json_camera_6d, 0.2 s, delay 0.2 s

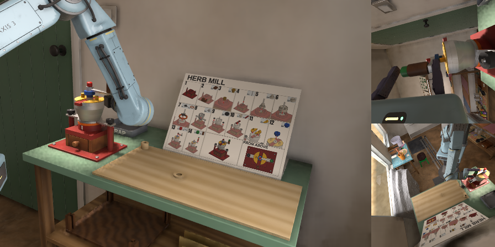R -246 -93 985, -56 -29 78, -7 95 31, 72. Base. Camera 429, 7 -95 -30
{"arm": {"position": [-0.246, -0.093, 0.985], "rotation": [0.829, -0.114, 0.548, -0.072, 0.949, 0.307], "gripper": 0.072}, "base": [0.000, 0.000, 0.000]}

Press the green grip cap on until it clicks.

{"arm": {"position": [-0.241, -0.083, 0.981], "rotation": [0.829, -0.115, 0.547, -0.070, 0.950, 0.306], "gripper": 0.072}, "base": [0.000, 0.000, 0.000]}
